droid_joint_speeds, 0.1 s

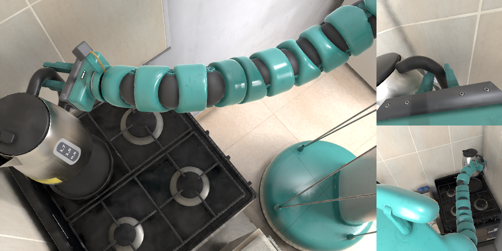R joints -14 22 -11 11 -58 -19 46, 928 72 403, 94 -16 -29, -16 -99 1, 27. Torso joints 888. Camera 597 395 1113, 4 -33 -94, -99 -13 0

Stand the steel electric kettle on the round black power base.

[-0.02, -0.02, 0.03, 0.00, -0.01, 0.02, 0.04, 1.00, -0.001]
